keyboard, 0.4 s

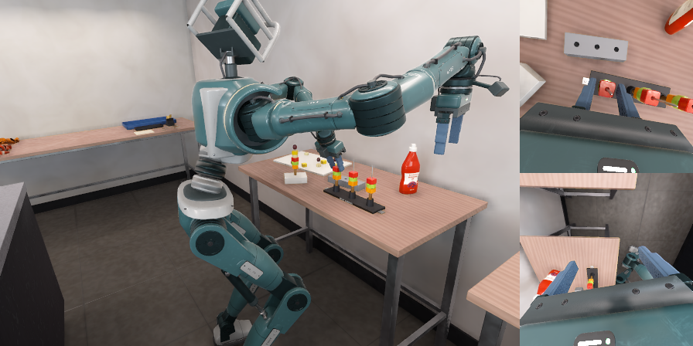R 445 211 723, 0 100 0, -69 0 -72, 110. L 282 403 1140, 36 90 22, 53 0 -85, 38. Base. Camera 518, -2 34 94, 100 6 0

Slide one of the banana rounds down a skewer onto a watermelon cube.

L> d9 r29 w8
